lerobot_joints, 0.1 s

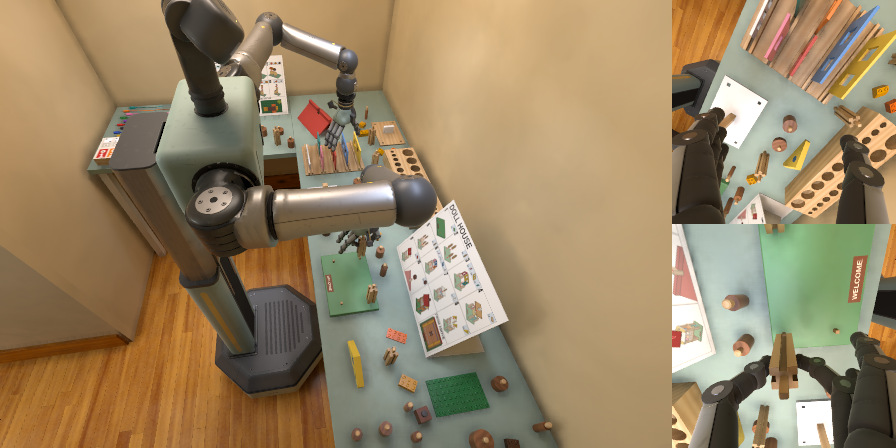R joints 96 7 -124 105 -55 -2 5, 422 -10 126, 0 2 -100, -100 -1 0, 19, tips 0 -19 144, 23 80 144, 0 18 146, -23 80 144. L joints 117 75 -128 110 -76 2 -28, 433 447 232, 0 0 -100, 87 49 0, 126, tips 0 76 145, 23 -74 147, 0 -74 147, -23 -74 147. Torso joints 840. Base. Camera 209 -639 1035, 11 62 -78, 99 -16 2
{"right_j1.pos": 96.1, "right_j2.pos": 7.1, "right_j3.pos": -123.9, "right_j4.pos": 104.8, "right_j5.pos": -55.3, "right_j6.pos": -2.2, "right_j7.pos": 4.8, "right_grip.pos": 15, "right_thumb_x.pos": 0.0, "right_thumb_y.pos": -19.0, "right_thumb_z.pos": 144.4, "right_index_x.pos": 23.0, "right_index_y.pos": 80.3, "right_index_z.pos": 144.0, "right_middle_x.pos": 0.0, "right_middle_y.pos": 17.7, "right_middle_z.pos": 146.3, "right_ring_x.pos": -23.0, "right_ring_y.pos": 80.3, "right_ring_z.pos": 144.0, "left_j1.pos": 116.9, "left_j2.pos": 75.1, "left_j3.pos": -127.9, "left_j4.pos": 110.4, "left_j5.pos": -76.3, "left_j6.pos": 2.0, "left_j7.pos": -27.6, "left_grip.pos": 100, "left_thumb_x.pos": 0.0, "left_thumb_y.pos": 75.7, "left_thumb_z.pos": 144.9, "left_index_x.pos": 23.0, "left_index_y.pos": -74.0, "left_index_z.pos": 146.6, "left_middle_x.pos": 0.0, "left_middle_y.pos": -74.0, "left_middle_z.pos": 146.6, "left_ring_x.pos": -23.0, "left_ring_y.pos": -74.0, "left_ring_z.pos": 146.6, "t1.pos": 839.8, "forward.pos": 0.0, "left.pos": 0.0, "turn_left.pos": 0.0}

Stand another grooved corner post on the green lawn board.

{"right_j1.pos": 94.9, "right_j2.pos": 6.8, "right_j3.pos": -124.6, "right_j4.pos": 104.0, "right_j5.pos": -54.6, "right_j6.pos": -3.5, "right_j7.pos": 4.2, "right_grip.pos": 3, "right_thumb_x.pos": 0.0, "right_thumb_y.pos": -8.2, "right_thumb_z.pos": 140.3, "right_index_x.pos": 23.0, "right_index_y.pos": 78.3, "right_index_z.pos": 144.7, "right_middle_x.pos": 0.0, "right_middle_y.pos": 0.0, "right_middle_z.pos": 139.1, "right_ring_x.pos": -23.0, "right_ring_y.pos": 78.3, "right_ring_z.pos": 144.7, "left_j1.pos": 116.9, "left_j2.pos": 75.2, "left_j3.pos": -128.0, "left_j4.pos": 110.4, "left_j5.pos": -76.3, "left_j6.pos": 2.0, "left_j7.pos": -27.6, "left_grip.pos": 100, "left_thumb_x.pos": 0.0, "left_thumb_y.pos": 75.8, "left_thumb_z.pos": 144.8, "left_index_x.pos": 23.0, "left_index_y.pos": -74.1, "left_index_z.pos": 146.5, "left_middle_x.pos": 0.0, "left_middle_y.pos": -74.1, "left_middle_z.pos": 146.5, "left_ring_x.pos": -23.0, "left_ring_y.pos": -74.1, "left_ring_z.pos": 146.5, "t1.pos": 839.9, "forward.pos": 0.1, "left.pos": 0.0, "turn_left.pos": 0.0}
